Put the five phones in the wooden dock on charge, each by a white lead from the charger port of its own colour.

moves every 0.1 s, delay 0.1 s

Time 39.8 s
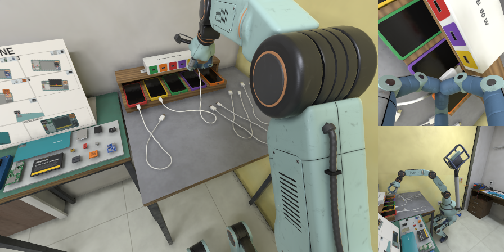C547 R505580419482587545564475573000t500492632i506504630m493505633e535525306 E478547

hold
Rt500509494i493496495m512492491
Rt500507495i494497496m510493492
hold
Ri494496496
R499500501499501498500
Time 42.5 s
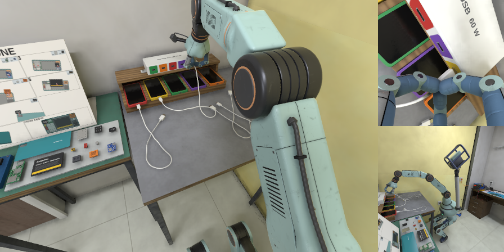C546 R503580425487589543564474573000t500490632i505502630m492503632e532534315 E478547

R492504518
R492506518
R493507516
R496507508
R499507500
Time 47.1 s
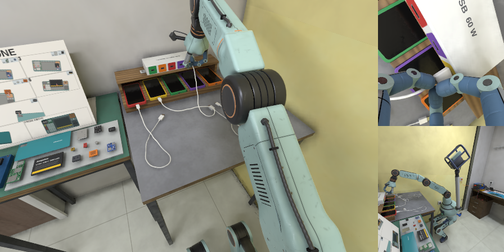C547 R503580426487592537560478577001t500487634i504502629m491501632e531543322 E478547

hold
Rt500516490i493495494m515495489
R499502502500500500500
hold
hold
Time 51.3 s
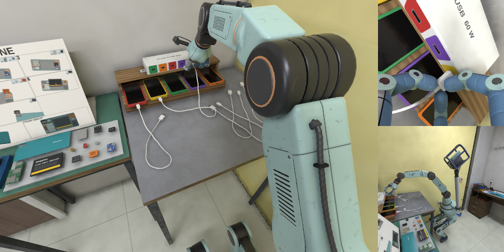C547 R502581426478581554564471571011t500486633i510506631m488507633e535527308 E478547

Ri499499500
Rt500504498i499499501
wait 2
R500500500t500502498i500500501m503498498
R501499498500499500500t500500499i500500499m499500500
R501499497t500498500i501501499m498501500
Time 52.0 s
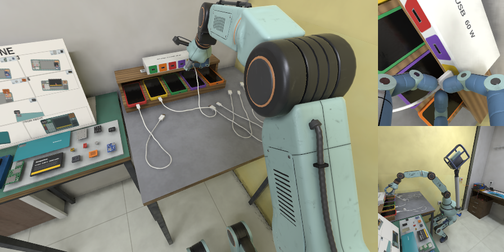C547 R503581426478582553564471571009t500487632i510506631m489507632e535526307 E478547

R502498496500499499500
Ri502501501
Ri503501502
hold
hold
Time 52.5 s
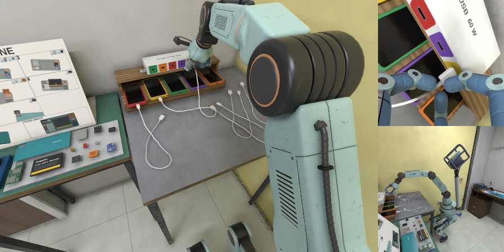C547 R503581425478582553563470572014t500485632i512507631m486508632e535526306 E478547

Rt500505500i497498501m504498500
hold
Rt500505500i496498500m504498500
Rt500504500i496498500m504497500
Rt500502500i496498500m504497500
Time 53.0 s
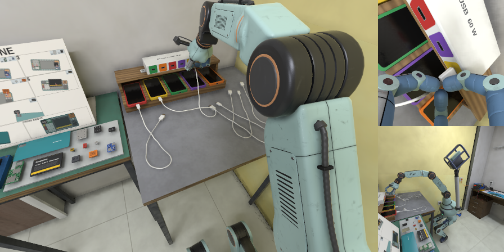C547 R503581425478582553563470572005t500490633i509505632m491505633e535526306 E478547

Rt500499500i496498500m504497500
Ri496498500m500500499
Rt500503498i497498497m504498496
Rt500507496i494497494m508496493
Rt500510494i491495491m512494491
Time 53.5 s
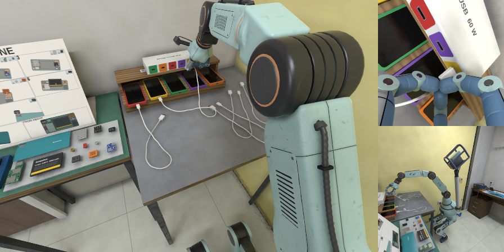C547 R503581425478582553563470572001t500490632i505503631m492505633e535526306 E478547

Ri492496493
Rt500507496i493496495m510495493
Ri494497496m509495494
Ri493496495m510494493
Rt500508495i492495494m511494492
R499500502t500510493i490494491m513492489
R497500506501500501500i489494491m514492489
R496500509
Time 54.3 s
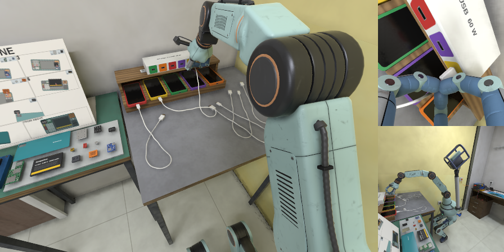C547 R503581425477581553563471572000t500491633i505503631m492504633e535526307 E478547

R495501511i489494491
R495501510501500500500
R495501509t500512492
R496501506
R499501499
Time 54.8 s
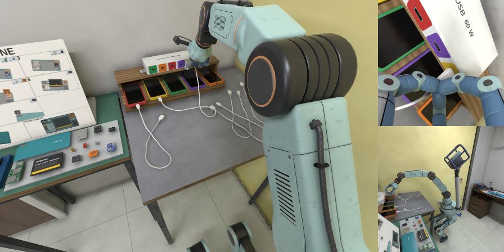C547 R503580426477581554563470572000t500490633i504502631m491503632e535526308 E478547

R500501496
R500501497
Rt500508495i493495494m511495492
Rt500509494i491494493m513493491
Rt500510493i490493491m514493489
Rt500508493i492494492m512494490
Rt500502496i498498496m505498494
Rt500494499i507503500m497502498
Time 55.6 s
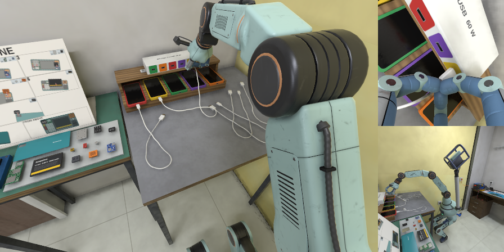C547 R503581425477581554563470572000t500492633i505504631m492504633e536525305 E478547

Rt500492500i509505502m494504500
Rt500491501i509505502m493504501
Rt500496500m495503501
Rt500499500i502501500m498501500
hold
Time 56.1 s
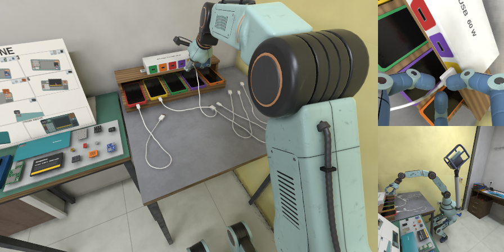C547 R503581425477581554563470572017t500483633i514508632m486508633e536525305 E478547

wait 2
R502491496
R507483490499499500500
R519484479497495498500
R530490470494491495500
R538497464493488494500
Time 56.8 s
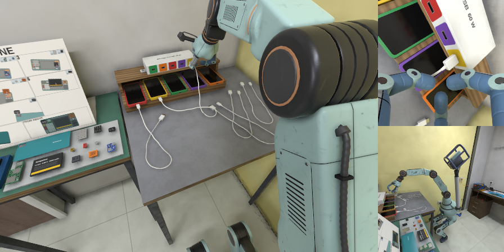C547 R511575416476584549557471577017t500483633i514508632m486508632e539520299 E478547

R542504461492486495500
R540515463492487495500
R537526466492488496500
R531537471493489497500
R523542478494492497500
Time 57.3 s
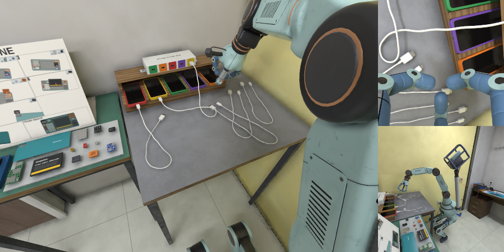C547 R531586397473591532534478591017t500483633i514508632m486508632e544514291 E478547

R516536485496495498500
R511527490498496499500
R506514494
R502504498499500499500
R500500500
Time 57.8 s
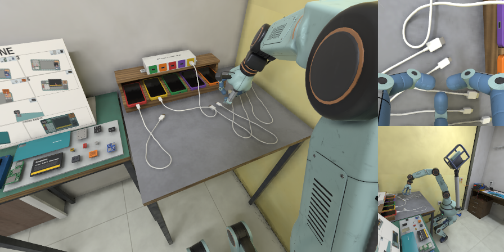C547 R536598391473593527528481594017t500483633i514508632m486508632e545514291 E478547

hold
R500502501
R497509503
R494517506500502500500
R492523508500503500500
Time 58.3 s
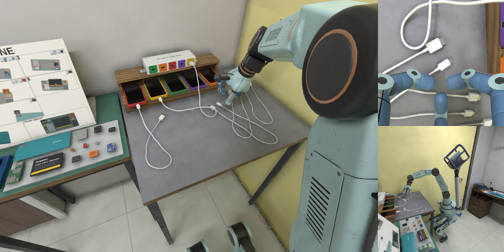C547 R535602393474593527530481594017t500483633i514508632m486508632e545515294 E478547

R492525507500502500500
R495522504500501500500
R499516502
R500508500
hold
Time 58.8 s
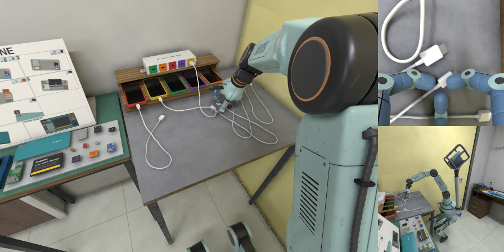C547 R533611395475593527532481593016t500484632i514508632m486508632e544518298 E478547

hold
R500502500t500505500i496498500m504498500
R500503499
R500504500i496498500m503497501
R500505500t500504501i496497500m503497501
R500506500t500499501m503497501
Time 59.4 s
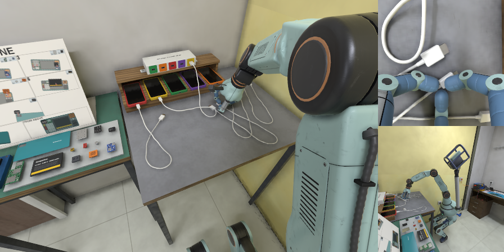C547 R533612395475593528531481593008t500489632i511507632m490506632e544518298 E478547

R500507500i497498501m501499501
Ri497498501m499500500
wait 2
R499507500t500501500i500500501m502498499
Rt500504498i497498499m507495496
R499503500t500507496i493496496m511493492
R499499500t500509494i491495494m513491490
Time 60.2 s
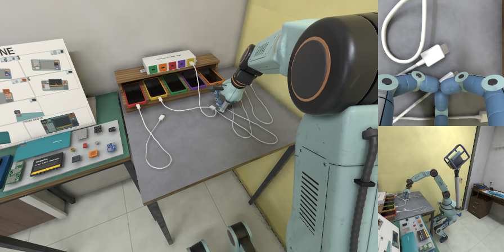C547 R533612395475593528532481593003t500489631i507504629m492506632e544518298 E478547

R499493501t500507496i492496495m510493492
R500488500t500506496i493497496m509494493
R500485500t500505497i494497497m508495494
R500484500t500506497m509495494
R500489500
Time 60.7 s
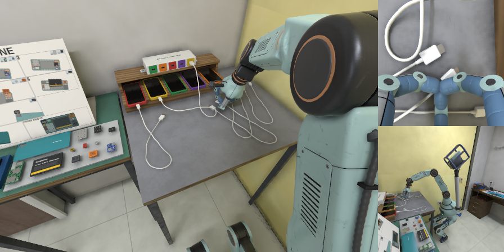C547 R533607395475593527531481593000t500491631i506503630m493504632e544517296 E478547

Ri493497496
Rt500506496m509494493
hold
R500498500
R498490500500501500500t500507496m510494493
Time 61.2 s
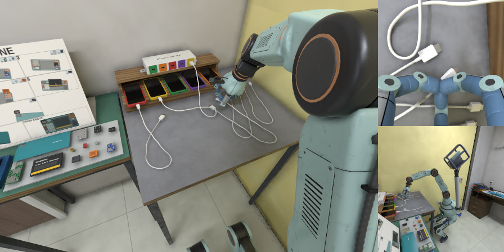C547 R533605395475593527532481593000t500491632i506503630m493504632e544517296 E478547

R494479499501502501500
R490465498501503501500
R485458497502504501500i492496495
R472464496504508502500t500507495
R459477493505512503500
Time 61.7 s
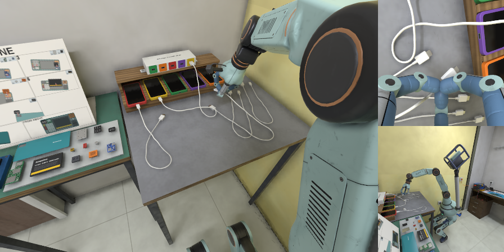C547 R527589394475592532538479590000t500491633i506503631m493505633e542512287 E478547

R453498492505513503500
R451514492506513504500
R452523493506513505500
R456525495506512505500t500508494i491495493m512493490
R469523502504508504500t500509493i489494492m513492489
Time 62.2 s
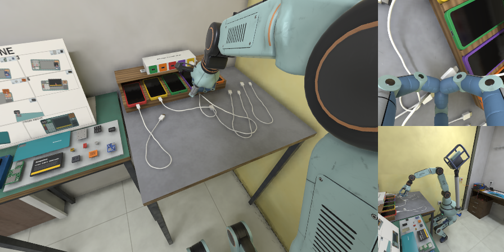C547 R501592390479586547560474576000t500491633i506503631m493504633e538510282 E478547

R480522508502504503500t500508494i491495493m512493490
R489519512t500507495i492496494m510493492
R494514511
R497508507
hold
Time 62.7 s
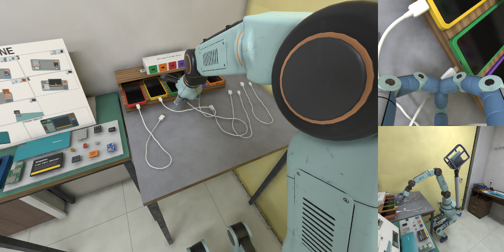C547 R493602395478584550565474572000t500491633i506503631m493504633e535514289 E478547

hold
hold
hold
R500500501499503499500
R499499503498505498500
R498499505
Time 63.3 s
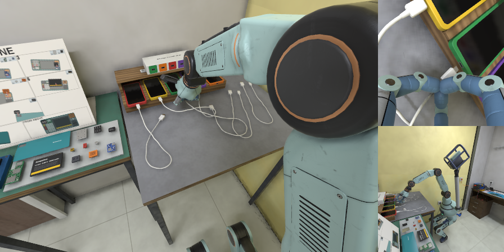C547 R493602395481584550567474570000t500491633i506503631m493504633e534515290 E478547

R499500504
R499500504500501500500
R498500504
R498500504
R498499505t500508495i491496494m511493491
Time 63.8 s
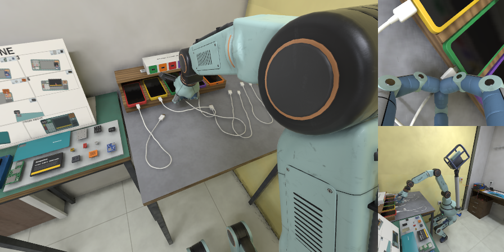C547 R492602398482585549568474569000t500491633i506503631m493504633e533516292 E478547

Rt500509494i490495493m512493490
Rt500510493i489494492m514492489
Ri488494491m514491488
hold
R499501503
R498501505
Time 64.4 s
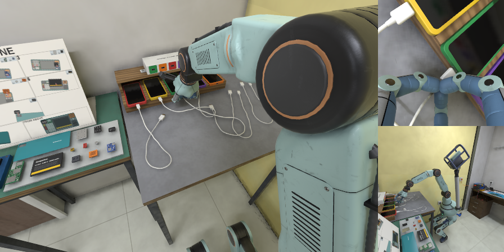C547 R492602398483585549568474569000t500491633i506502631m493504633e533516292 E478547

R497501507
R496501509
R495500510
hold
hold
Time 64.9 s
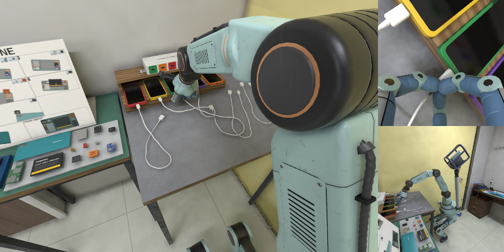C547 R491602400483585549568474569000t500490633i505502631m492503633e532517294 E478547

R498500503
R500500498
R501500497
hold
Rt500509494i492496494m512494491
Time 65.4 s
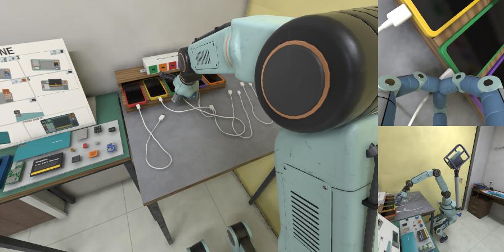C547 R491602399482585550568474569000t500491634i505503632m492503633e533516292 E478547

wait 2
Rt500505496i496498496m508497494
Rt500498498i504502499m500501497
Rt500493499i509505501m494504499
Rt500492499i509505501m493505499
Rm493504501
Rm497502501
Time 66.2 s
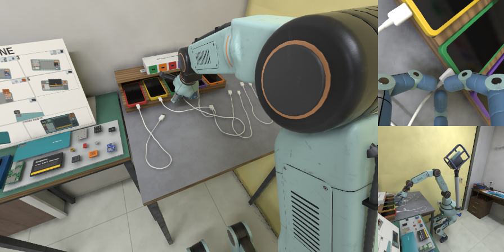C547 R491602399482585550568474569015t500484632i513507632m487508632e533516292 E478547

hold
hold
Rt500501501
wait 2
R501491497
R504480492499500499500
R509471486494500498500
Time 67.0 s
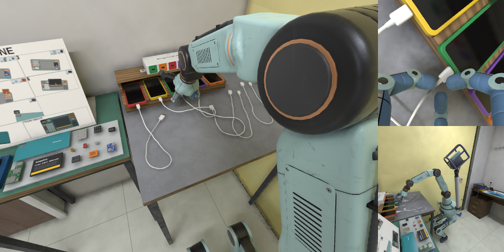C547 R492597397483585549568474569017t500484633i515508632m485508633e534515290 E478547

R515467482488499497500t500494500i505503501m495503500
R524467481484498494500t500483501i515509503m485509502
R532472484482497490500t500480507i524514514m477514513
R540485493484495487500t500478513i520512513
R546499503487493486500t500486511m487507510
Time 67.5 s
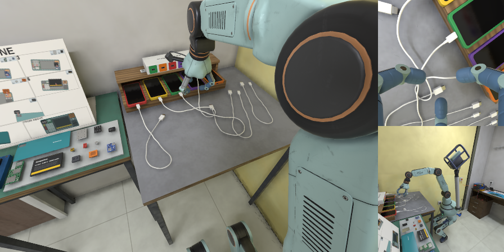C547 R507583388494597524561484578061t500464640i535520644m466520643e536514290 E478547

R544512509490493487500
R538521510493493489500
R524526508496496493500
R509524505t500499500
R502515503t500499500
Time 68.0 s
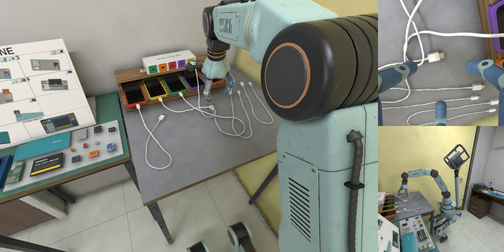C547 R524594392508599513551484584073t500456646i539523646m461522647e537520299 E478547

hold
R500500500
hold
R500501499
R500510498
R501518497
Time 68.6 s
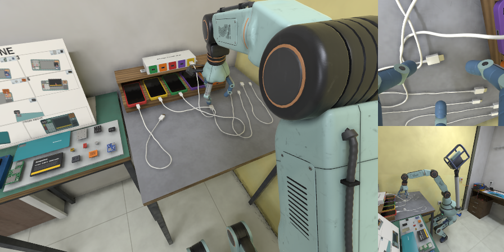C547 R524596392508599514551484584074t500455646i539523646m461522647e537520299 E478547

R501520497
R500519498
R500515499
R500512499
R496507494
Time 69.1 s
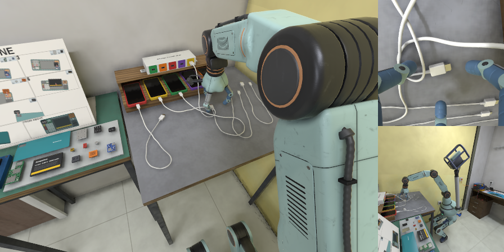C547 R524605391508599514551484584074t500455646i539523646m461522647e536521300 E478547

R492502490
R491499488
R490500488
R490500489
R490500488
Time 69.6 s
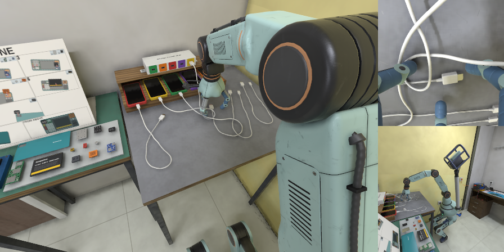C547 R520607385508599514551484584074t500456646i539523646m461522647e535518296 E478547

R490500488
R491499488
R493495491t500499501
R495490494
R498484498
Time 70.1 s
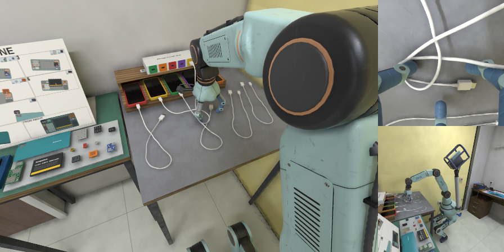C547 R515605380508599514551484584074t500455647i539523646m461522647e535516292 E478547

R501480501t500505495i494496493m505497494
R505479505t500510491i488493486m511494487
R508481509t500512487m511494487
R510486508503503502500t500511490i491495492m510495491
R511492506506507505500t500508494i491495498m509495497
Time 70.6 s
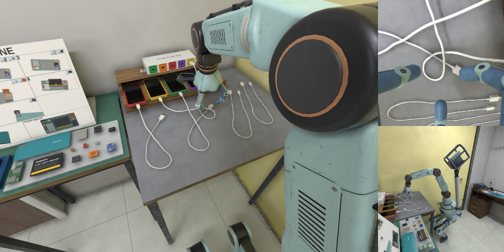C547 R517595382508599514552484584049t500466637i527516634m472516635e536515290 E478547

R511498502508509507500i489494500m509495499
R509504500509510507500t500503499i490494500m511494500
R507507498509510507500t500505499i495497499m505497499
R507508497508509508500t500506500i496498500m505497500
R508507497508509508500t500506500i498499500
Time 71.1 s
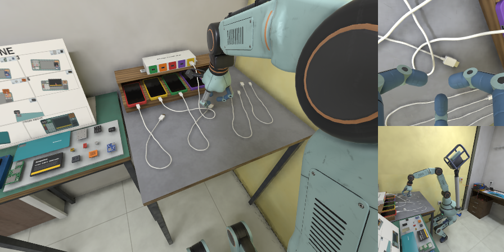C547 R522595383498596529568480571026t500475632i516509633m484510633e540510282 E478547

R507507498507508508500t500504500
R504505499504505505500t500504500
Rt500505500
Rt500508495i489493492m511493492
Rt500502500i500500499m500500499
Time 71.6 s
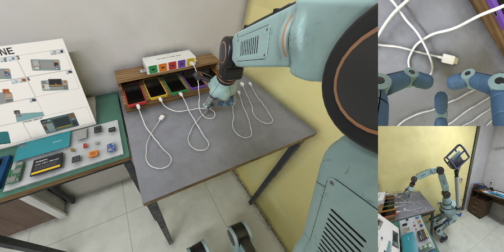C547 R524598382493593537576481562018t500482633i514508633m486508633e541509279 E478547

R499500500500501500500i502501501m498501501
R497500500499506500500
R495500501499512500500i503502502
R493500503499519500500
R492500504498524500500
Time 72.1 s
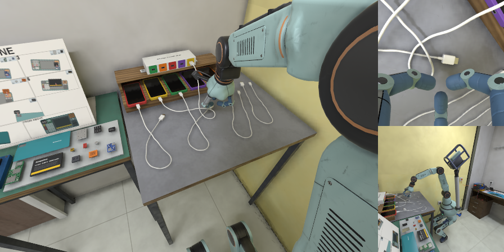C547 R523598383498593536584482552017t500484633i514508633m486508633e540509280 E478547

R491500504498526500500
R491500504500527499500
R491500503501526499500
R491500503502525499500
R492500503502521499500
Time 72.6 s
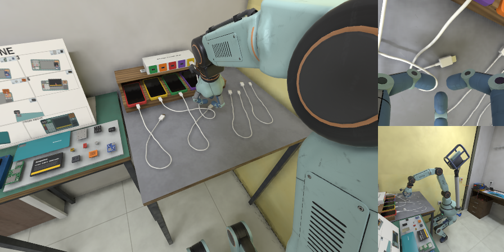C547 R518598385515593532598482506017t500483633i514508633m486508633e536513287 E478547

R494500503502516500500
R497500502501509500500
hold
hold
R506509506500499500500
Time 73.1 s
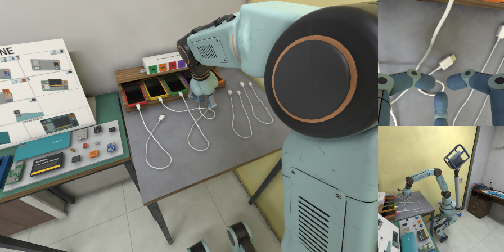C547 R517598386522593530597481486017t500483633i514508633m486508633e534514289 E478547

R511519513
R510524513
R506524507
R502521501
R499516498
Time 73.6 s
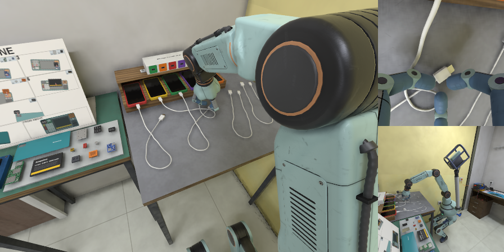C547 R521608390522593530597481487017t500483633i514508633m486508633e533518295 E478547

R498508498
hold
hold
R501500501t500504500i496498500m502497501
R503498503t500510494i488493491m511492492
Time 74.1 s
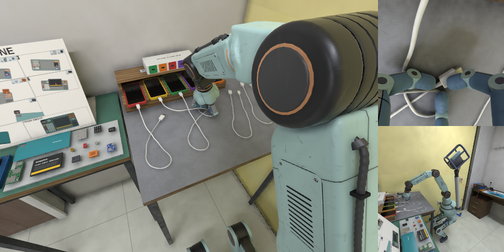C547 R520611390522593530597481487017t500483633i514508633m487509632e533518295 E478547

R505498505t500518487i478487480m522487480
R507499507500501499500t500521483i475485473m526485473
R509500509500502499500t500496504i504503505m496503505
R509500509499503499500t500495505
R508500507499503499500
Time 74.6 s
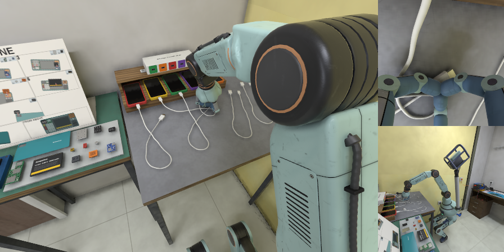C547 R524610393523593529597480485000t500492629i507504628m494503629e533520298 E478547

R504502504
R500500500500500500500t500496504m497501502
Rm497501502
R499501500
Rt500496503
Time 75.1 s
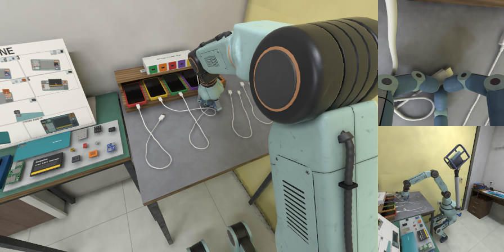C547 R525610394524593528597480484008t500489632i510506632m489506633e533520298 E478547

Rm500500499
Rt500496503
hold
Rt500487503i508504500m493504500
R500500500t500485503
R499499501t500484503
R498499505501502501500t500489502
R498500507501504501500t500495501
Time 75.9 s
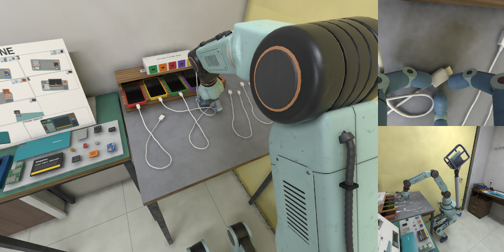C547 R525609394524593529597480483028t500474634i517510632m483510632e533520299 E478547

R500500506t500504498m499501500
R501501504t500507498
R502504502t500507498
R500506500
R498505497
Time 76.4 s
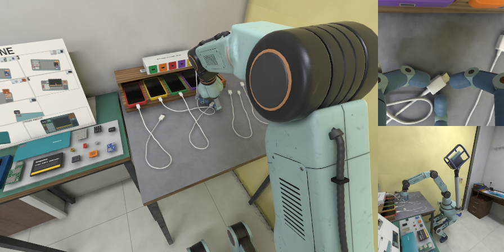C547 R525610397524593528596481480027t500478633i518510632m482511632e533522301 E478547

R496502495
R495500494
R495500494
R495501494
R496500495t500504500i496498500m504498500
